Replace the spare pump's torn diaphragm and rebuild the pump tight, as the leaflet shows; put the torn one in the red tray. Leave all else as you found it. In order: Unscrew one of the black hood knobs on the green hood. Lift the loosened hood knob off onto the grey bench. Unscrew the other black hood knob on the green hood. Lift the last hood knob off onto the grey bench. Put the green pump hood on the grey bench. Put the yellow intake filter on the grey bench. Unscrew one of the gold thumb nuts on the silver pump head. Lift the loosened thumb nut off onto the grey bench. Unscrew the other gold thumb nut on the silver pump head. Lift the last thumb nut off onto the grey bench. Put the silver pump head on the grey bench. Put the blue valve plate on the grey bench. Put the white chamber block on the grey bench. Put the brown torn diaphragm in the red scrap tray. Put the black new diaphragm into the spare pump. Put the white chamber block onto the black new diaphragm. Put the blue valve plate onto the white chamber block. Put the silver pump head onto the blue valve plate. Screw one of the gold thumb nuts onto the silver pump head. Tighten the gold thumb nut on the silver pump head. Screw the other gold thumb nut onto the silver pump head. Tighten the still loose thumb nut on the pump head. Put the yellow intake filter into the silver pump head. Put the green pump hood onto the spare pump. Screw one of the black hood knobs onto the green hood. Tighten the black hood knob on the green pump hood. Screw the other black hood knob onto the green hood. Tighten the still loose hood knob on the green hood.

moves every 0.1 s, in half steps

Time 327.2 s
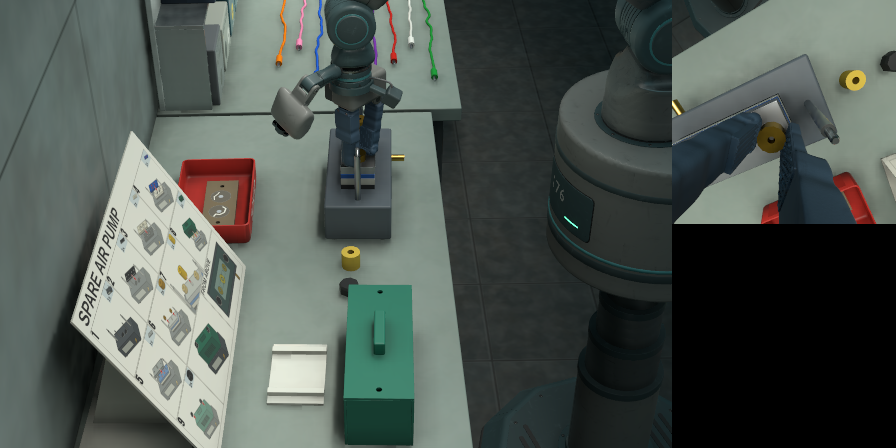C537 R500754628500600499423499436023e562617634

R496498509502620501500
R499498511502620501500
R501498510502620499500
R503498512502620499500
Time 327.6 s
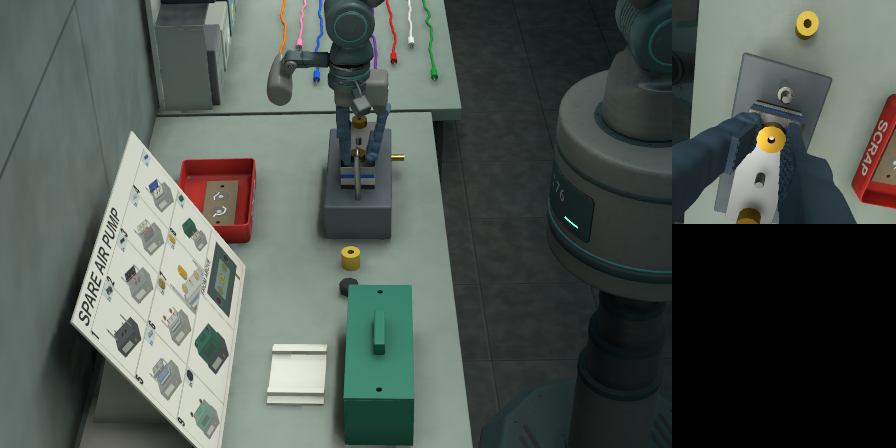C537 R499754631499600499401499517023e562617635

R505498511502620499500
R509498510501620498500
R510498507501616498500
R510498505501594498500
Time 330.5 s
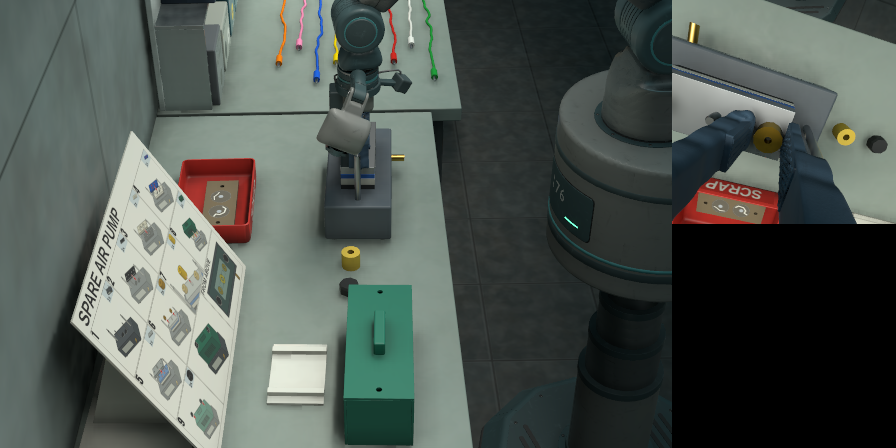C537 R502754627499600500509500400029e563616633

R514498504500380500500
R515498508500380500500
R514498511500380500500
R510496512500382500500
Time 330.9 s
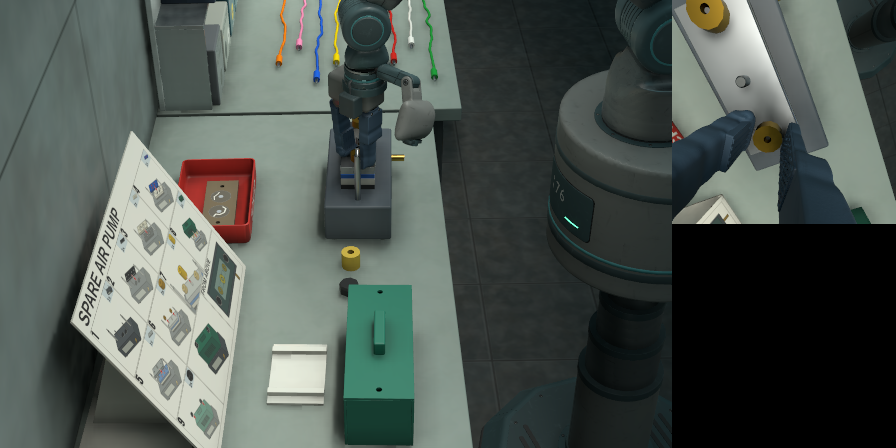C537 R505754628499600500582501443029e565615634

R508496514502382499500
R504498515502384499500
R501498510502406499500
R500498506500434500500
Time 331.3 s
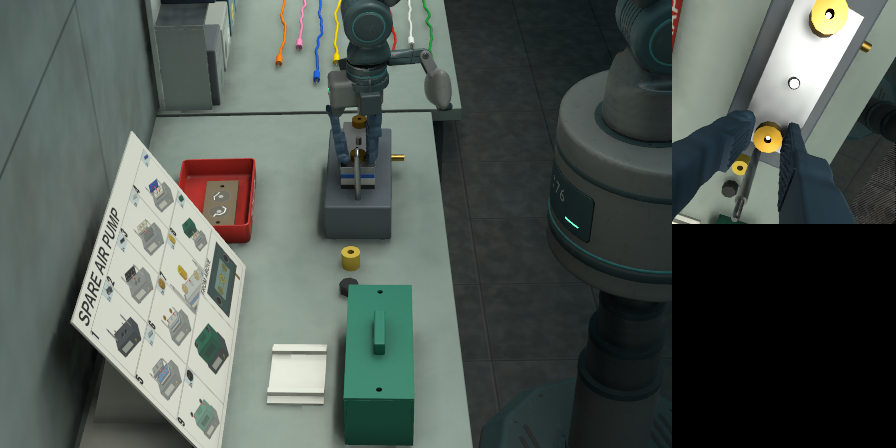C537 R505754631499600500598501518029e565614635

R499498502500464500500
R498498501500488500471
hold
hold
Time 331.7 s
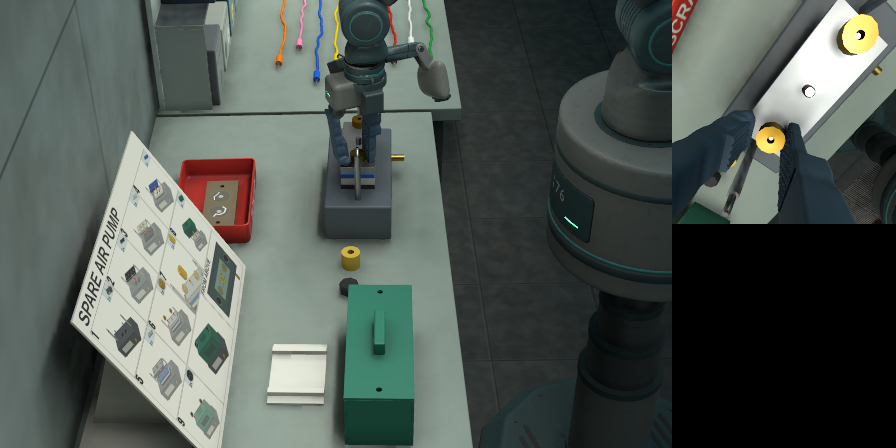C537 R505754631499600500594501533027e565615635

hold
R502496499500500500500
hold
R504496499500504500500
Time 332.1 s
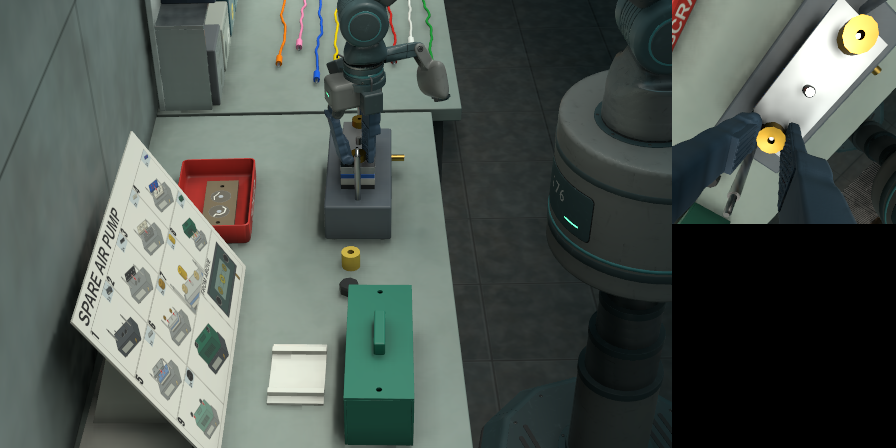C537 R505754631500600500594500533023e565615635

R503496497500522500500
R505498494501546502500
R504498491501578502500
R501496489500602500500
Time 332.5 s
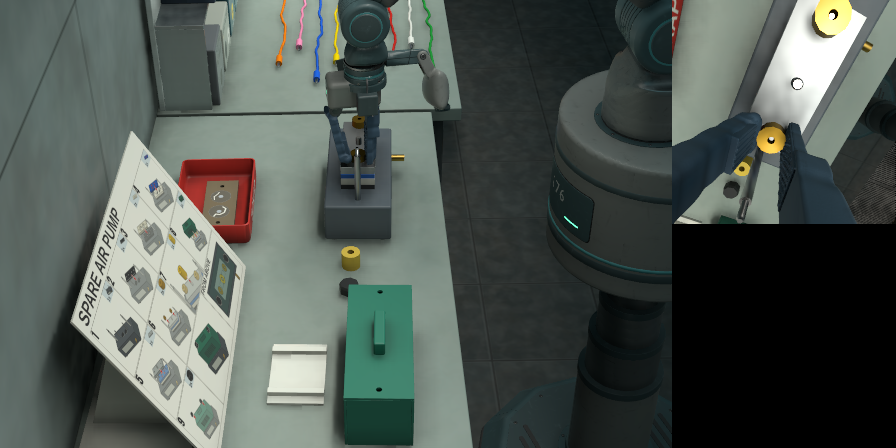C537 R505754630500600501600500502023e565615635

R500496487500612500500
R497498488501614502500
R495498489501616502500
R493498492501616502500
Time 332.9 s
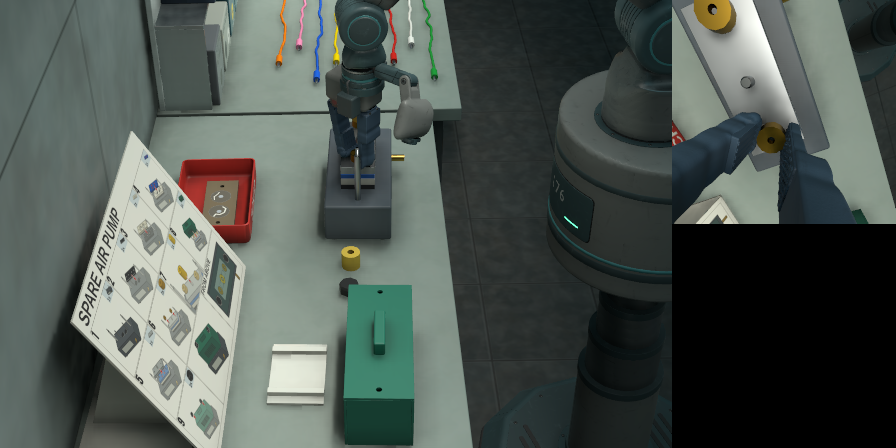C537 R504754628500600501569500428023e564615634

R492498494501614502500
R491498496501614502500
R491498498501616502500
R490498501501616502500
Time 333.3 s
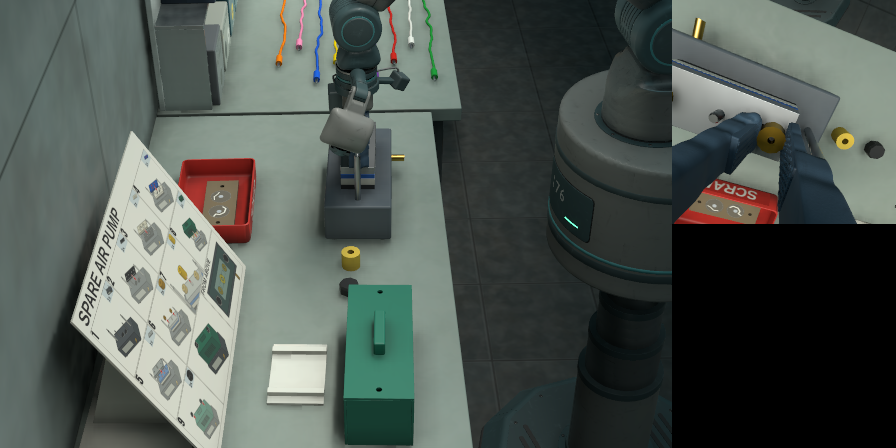C537 R502754627500600500493500400023e563616633

R490496503501616502500
R491498505502616501500
R494496508502616501500
R495496510502614501500
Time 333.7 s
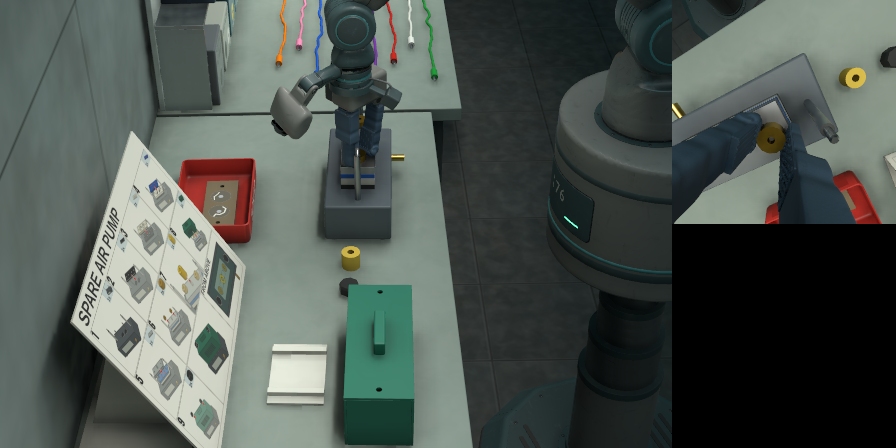C537 R500754629500600499421500438023e562617634

R496496509502614501500
R499498511502614499500
R501498510502608499500
R503498510502600499500
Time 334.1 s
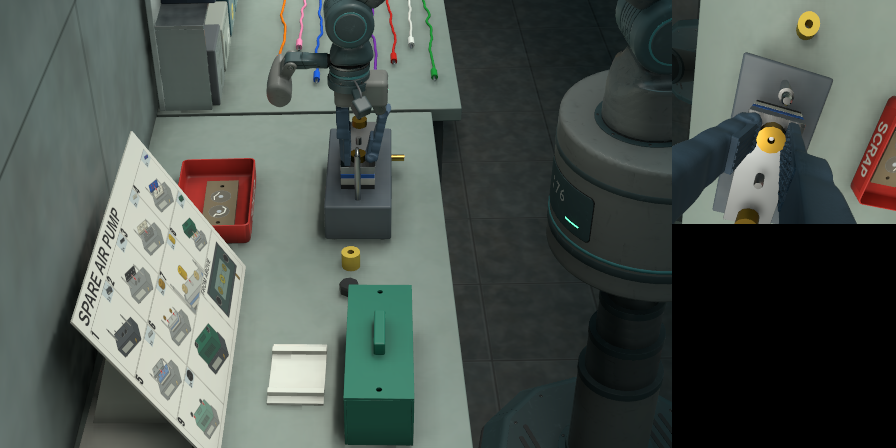C537 R499754631499600499401500514023e562617635

R505496509502590499500
R506496507502578499500
R506496505502566499500
R506496505502554499500
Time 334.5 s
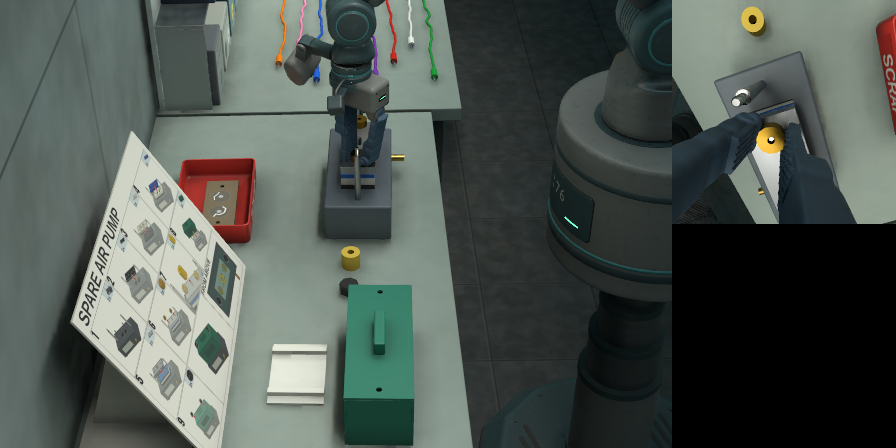C537 R500754632499600500424499565023e562616636

R505496503500534500500
hold
hold
R504496501499504498510
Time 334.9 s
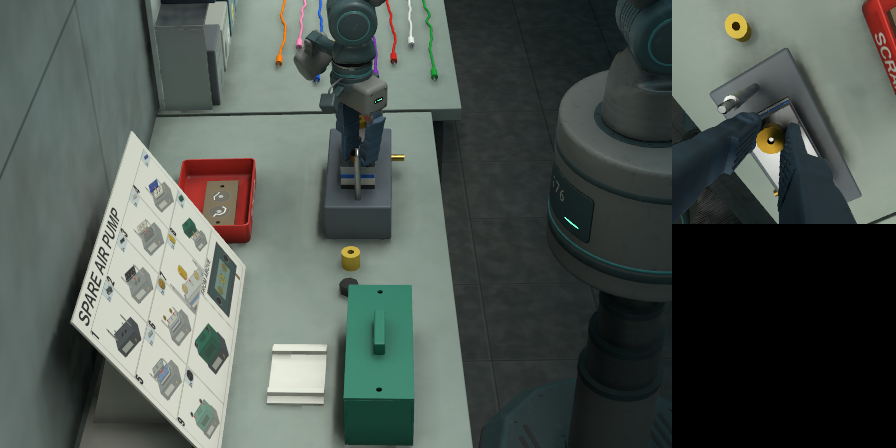C537 R500754632499600500433499574023e562616636

R504496501499504498506
hold
R504498499
R501494498
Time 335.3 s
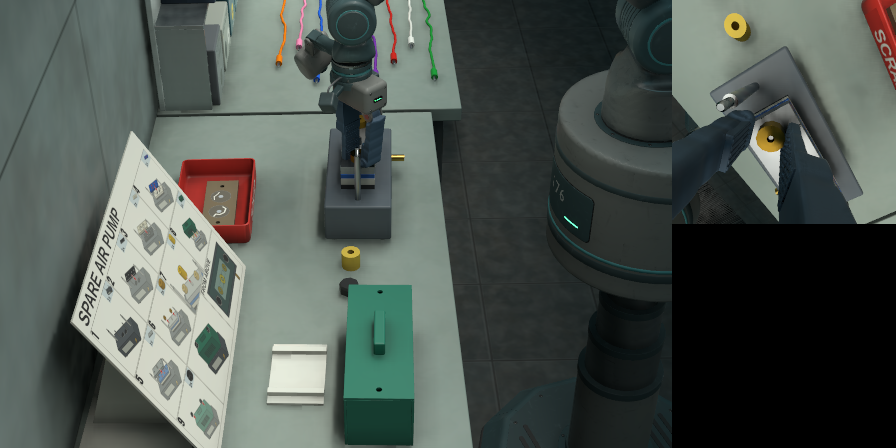C537 R500754633500600500434500575029e562616636

R500476500
R500450500500500500515
R499418496500496500500
R499398484500486500500
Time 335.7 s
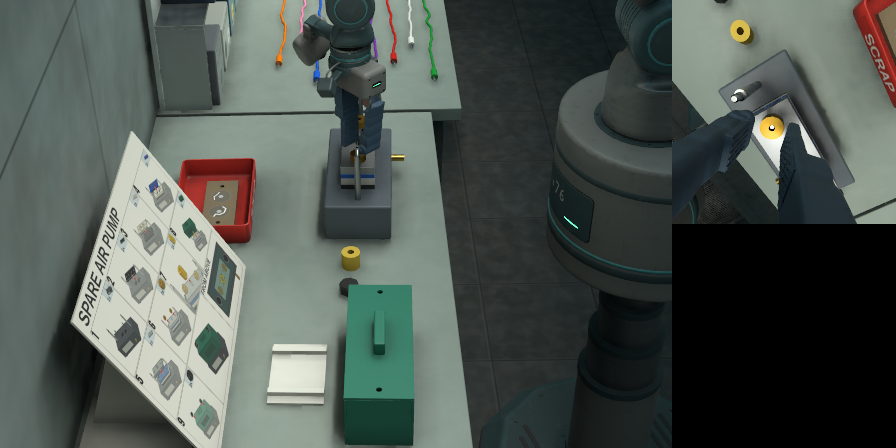C537 R500745633500600500434500575035e568613636

R492406452500466500500
R490436422500444500500
R482498395500424500500
R481552385500416500500
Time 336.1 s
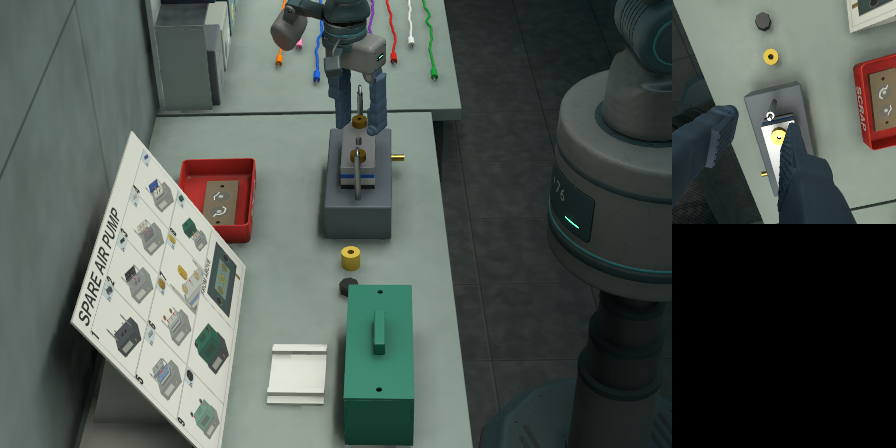C537 R497732618499600500411499546044e572610631

R483594390500420500500
R485608406500432500500
R493614440498456501500
R498612471498478501500
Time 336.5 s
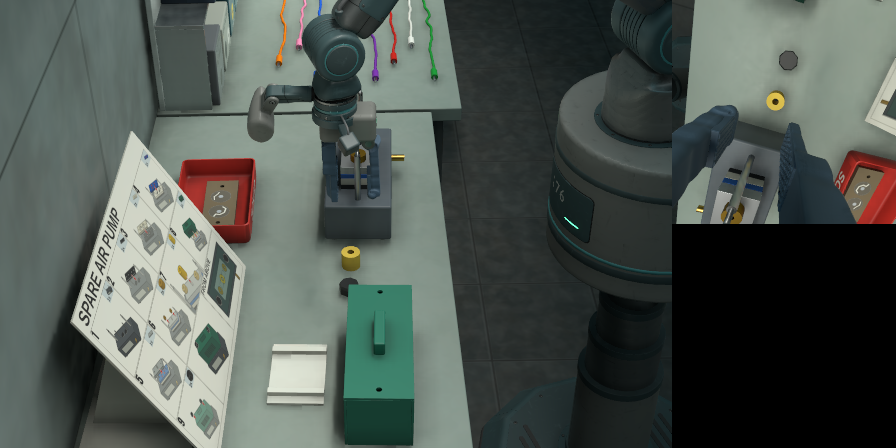C537 R494753599500600501400500501044e559621619

R502600493
R502584499
R502558501
R502534501
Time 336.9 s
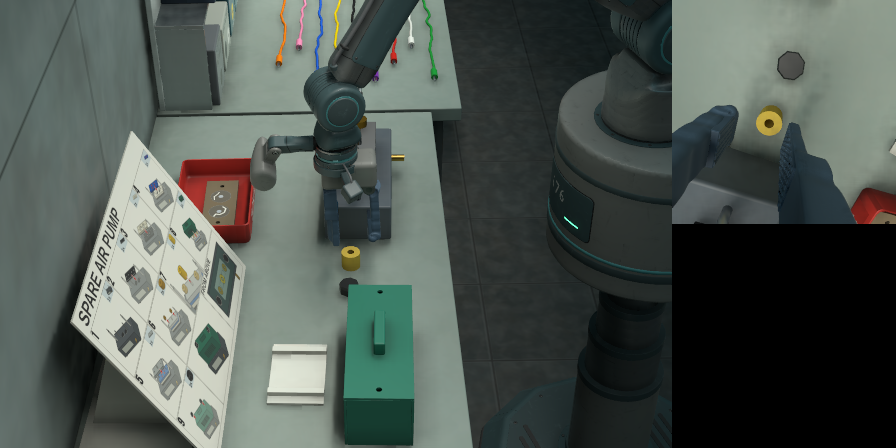C537 R494771598500600501400500497044e550631616

R502514501
hold
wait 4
R501498502
hold
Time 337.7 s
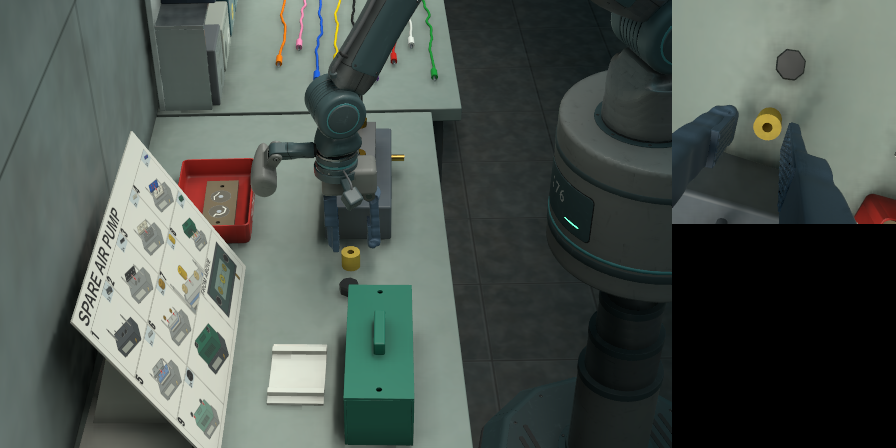C537 R493773598500600500400500498044e549632616

hold
hold
R502518501
R501538504
R503546503500498500500
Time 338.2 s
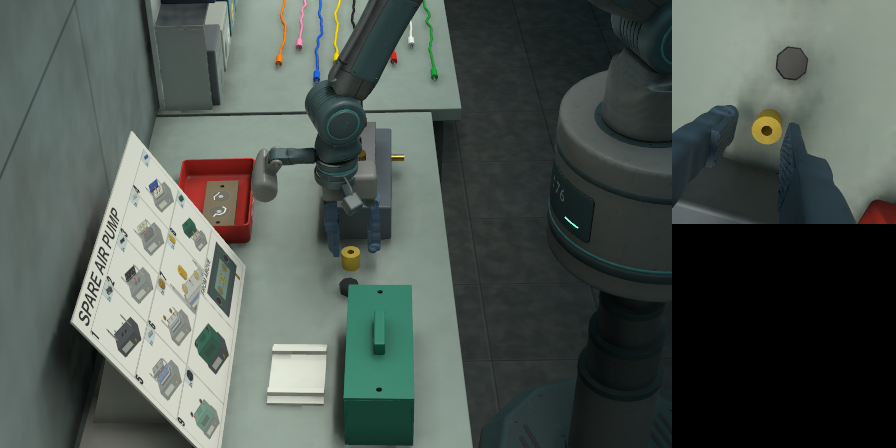C537 R494777599500600501400500498044e546635615

R502534501
R506518500
R508506500
hold
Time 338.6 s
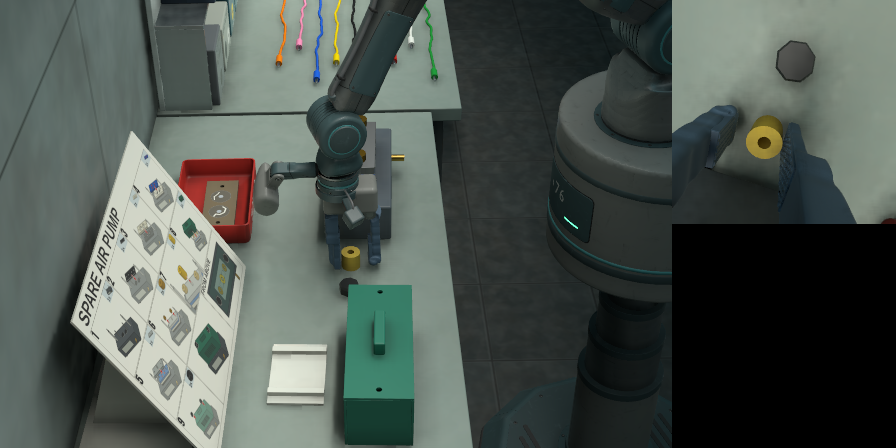C537 R494782599500600500400500497044e544638614

hold
hold
R502498501500500500482
hold
hold
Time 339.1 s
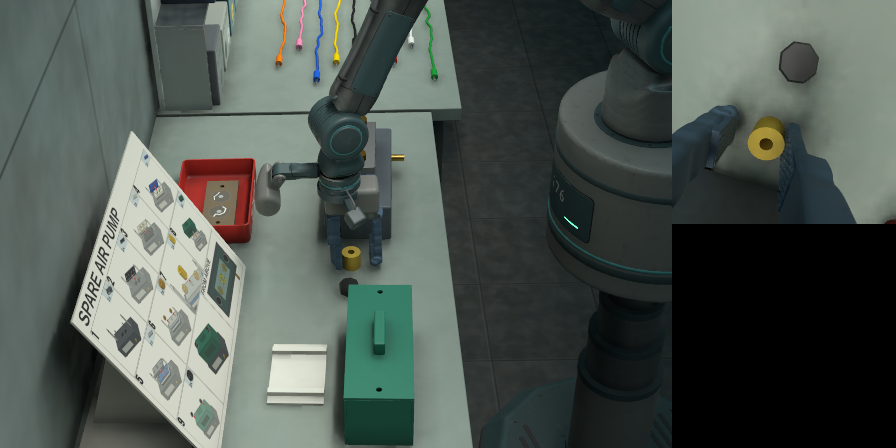C537 R494783599500600500400500497038e544638614

hold
hold
R500498500
R500498500500500500496
hold
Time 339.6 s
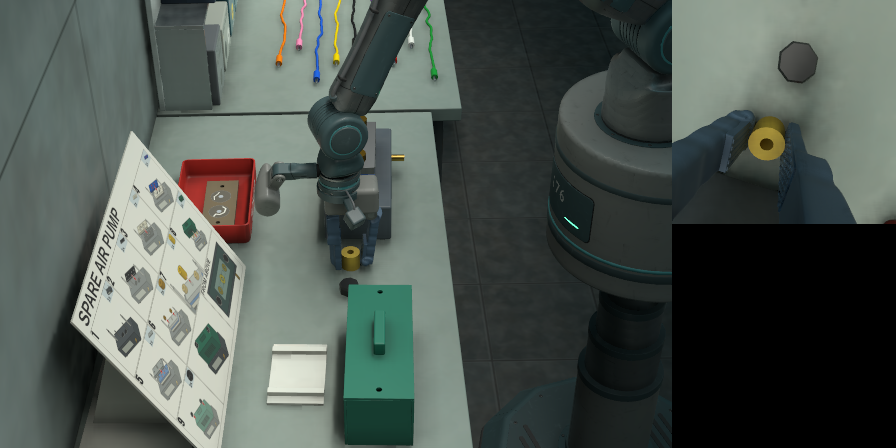C537 R494783599500600500400500497029e544638614

hold
R502476501
R502450501
R502416501
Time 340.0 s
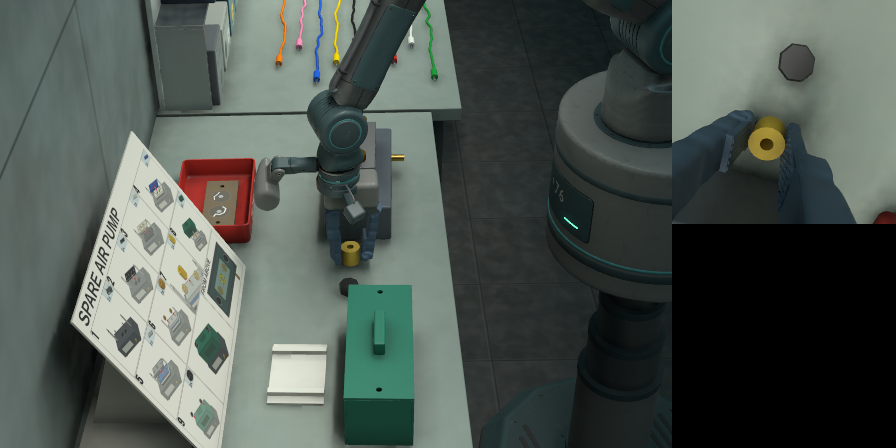C537 R494778599500600500400500497029e546635615

R502396501
R502384499
R502384501
R503384512500502500500
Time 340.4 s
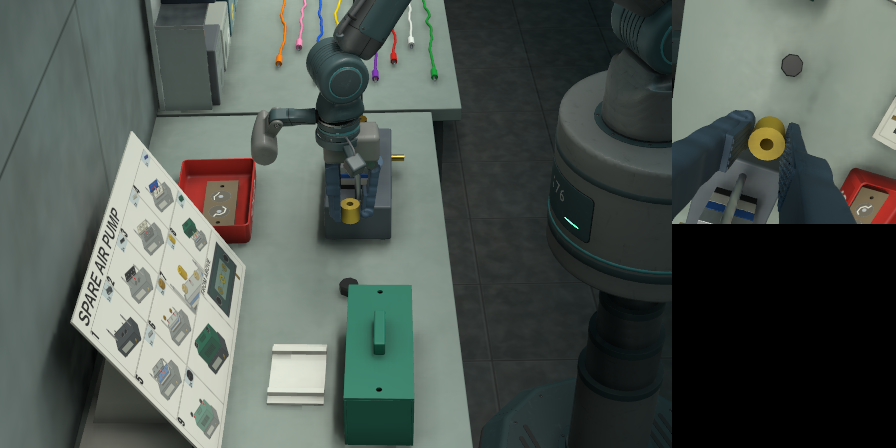C537 R494756599499600500400499497029e558622619

R505388530
R508400564500502500500
R511420597499504498500
R512452621499506498500
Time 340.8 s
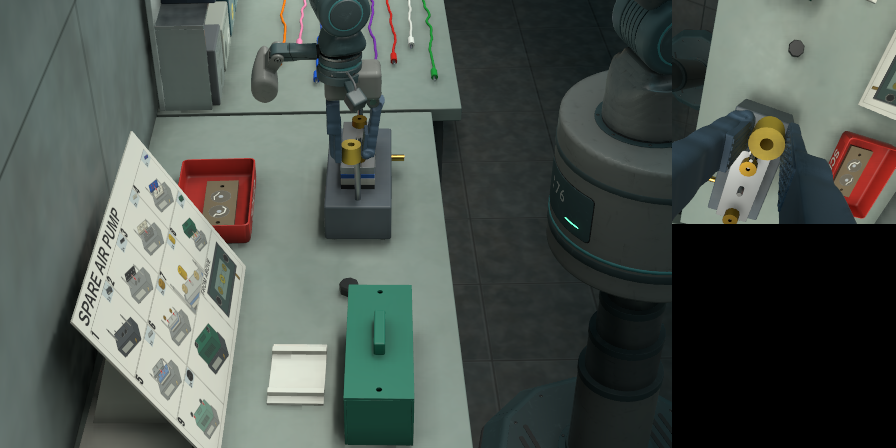C537 R496735611499600500400499499029e570612627

R513486630502508499500
R514524627502506499500
R513550617502506499500
R511564588
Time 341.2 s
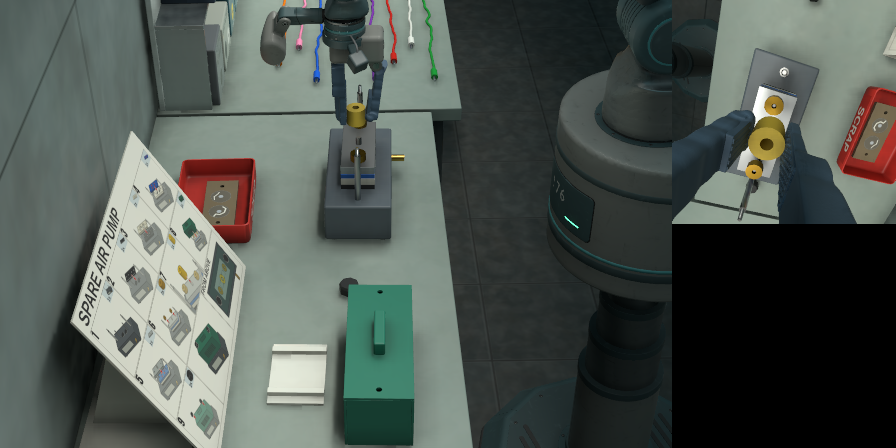C537 R498738636500600499400500504029e570611638

R509562558
R505548526
R502528508502502501500
R502512499
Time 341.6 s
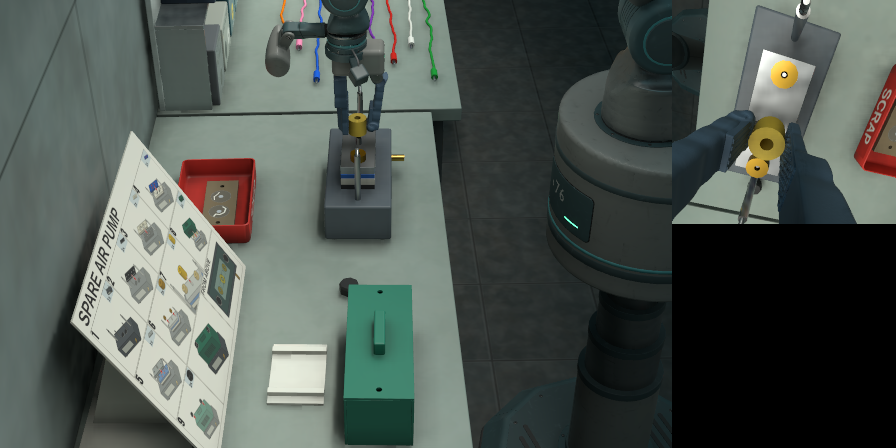C537 R498748644500600500400500505029e565615641

R503502497
hold
hold
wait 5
R503500497
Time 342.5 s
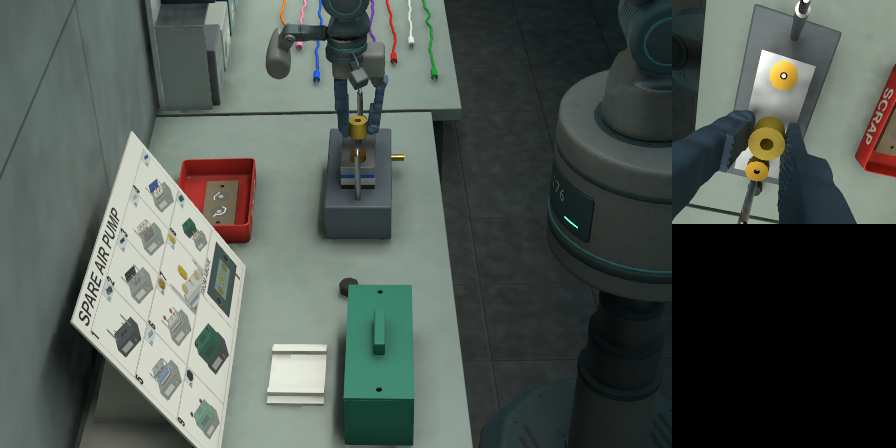C537 R499749644500600500400500505029e564615641

R503502495
R503508495
R503510497
hold
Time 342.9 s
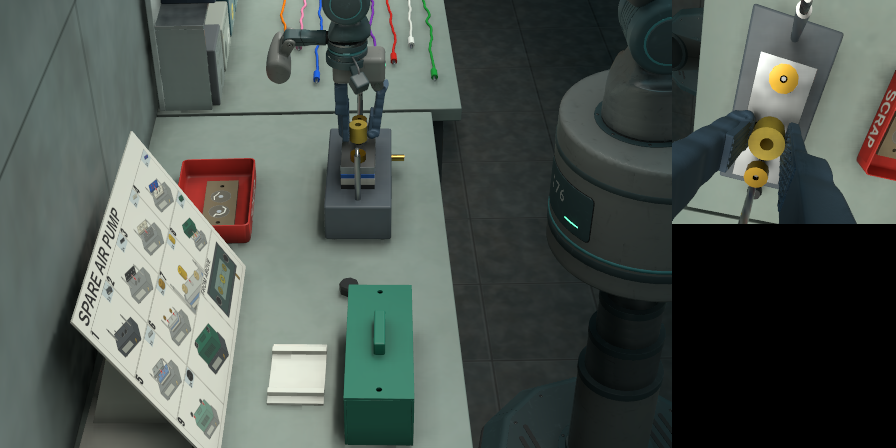C537 R499751644500600501400500505029e563615641

hold
hold
R502506499
R502512499
R502514499
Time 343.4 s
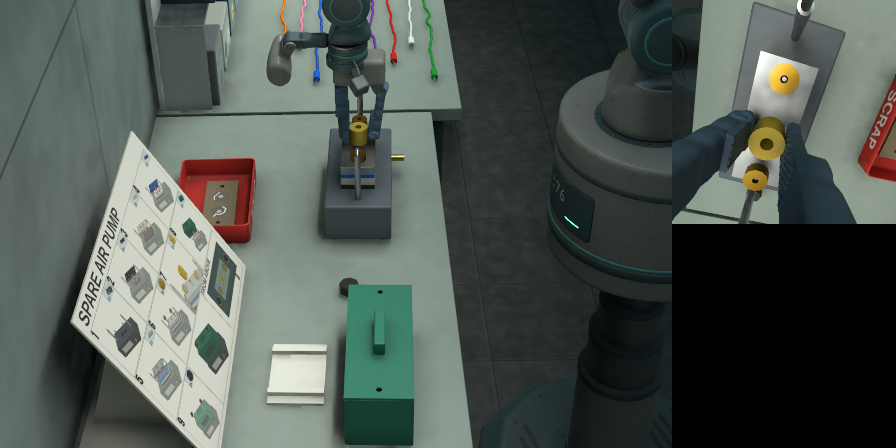C537 R499752644500600500400500505029e562616641

R502512499
R502510499
hold
R502508499
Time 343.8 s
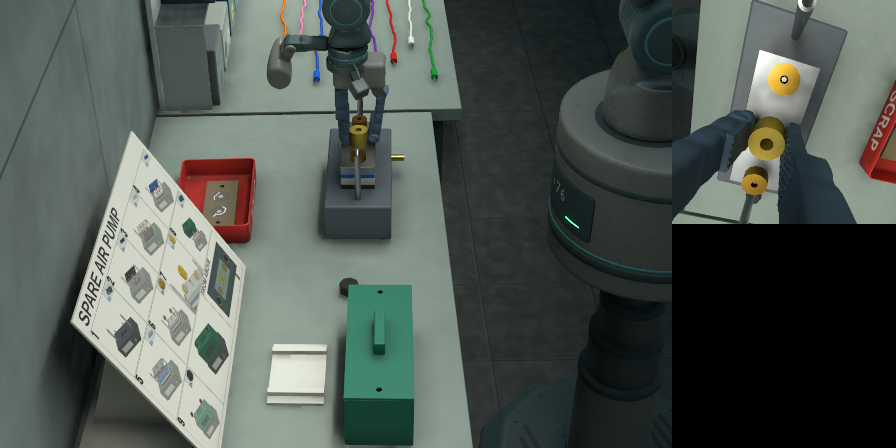C537 R499753644500600500400500505029e561617641

hold
R502504499
R502502499501500502515
R502500499
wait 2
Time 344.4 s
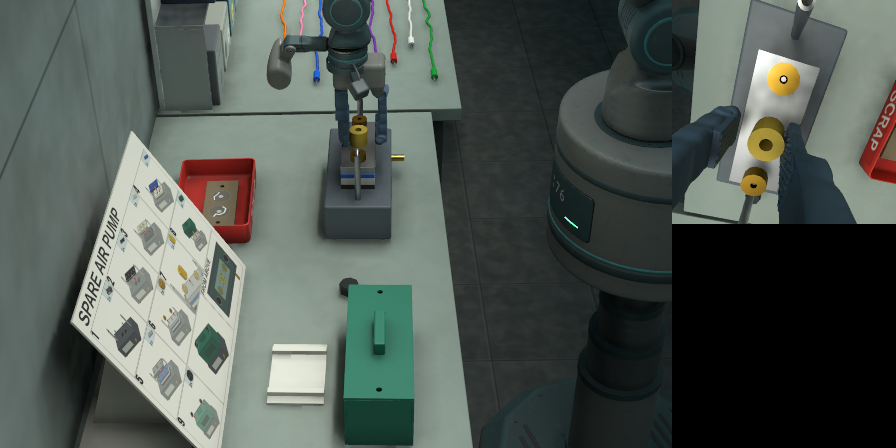C537 R499754644500600501400500505044e562617641

hold
hold
hold
R499474498
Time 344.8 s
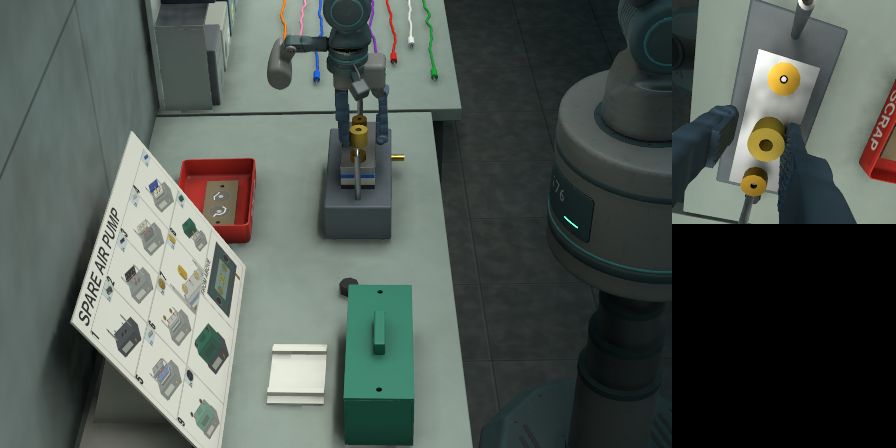C537 R499753644499600501400499505044e562617641

R497448497500498500500
R500422492500494500500
R505414480499486498486
R506434450500460500500
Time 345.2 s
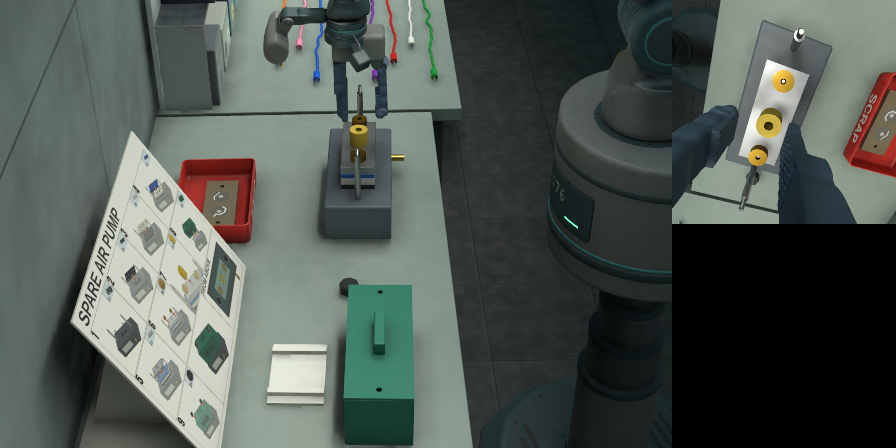C537 R498738641500600500400500497042e570611640

R511464416500432500500
R515488385499410498500
R514494371499400498500
R515498366498394501500
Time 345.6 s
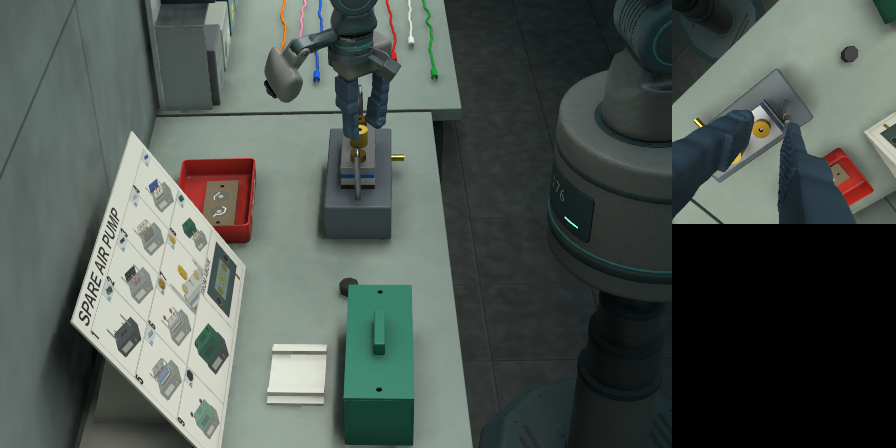C537 R501735617500600501422501437030e573610631

R517498366498394501500
R518498368498394501500
R517498366498394499500
R515500366498394499500
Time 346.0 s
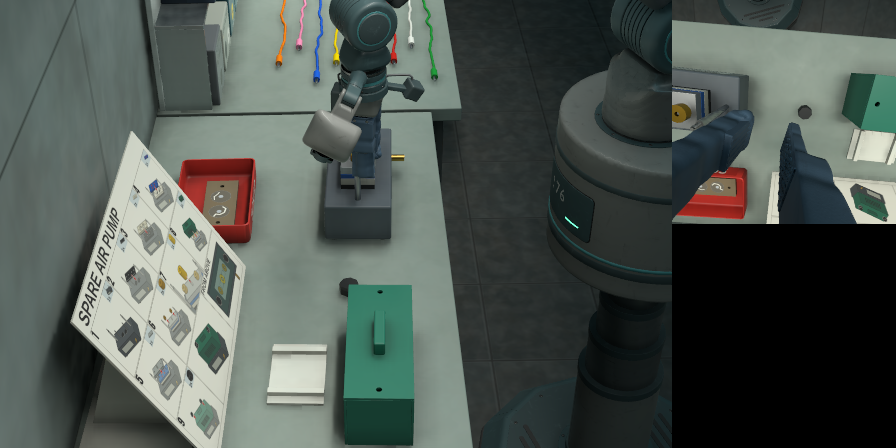C537 R504735593499600501478501402030e574611620

R515500366498394499500
R515500366498392499500
R515502366498392499500
R515518366498394501500
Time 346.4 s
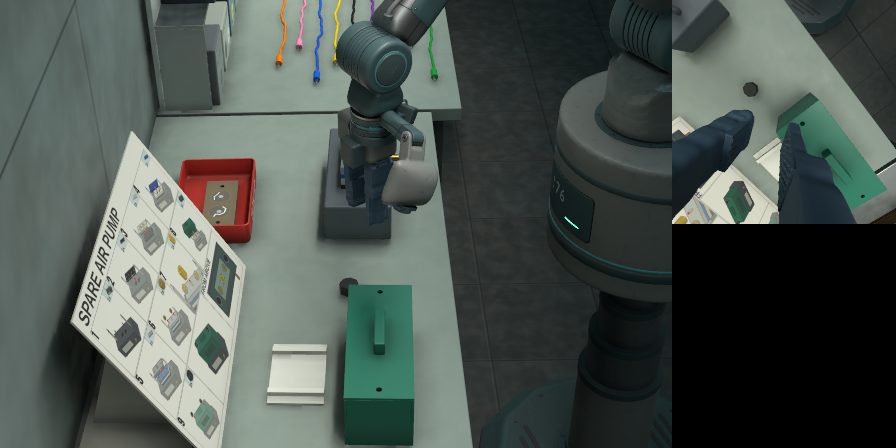C537 R507736562500600501560501420030e572615607

R516538368498394501500
R514558371498396499500
R513568380498402499500
R511556407498426501500
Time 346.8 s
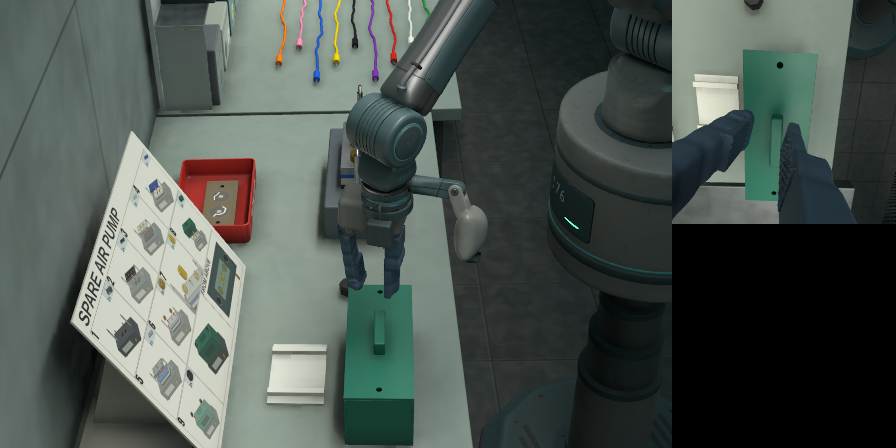C537 R510748536500600501598500480030e568627591

R507536440498452501500
R505514474498476501500
R502504493
hold
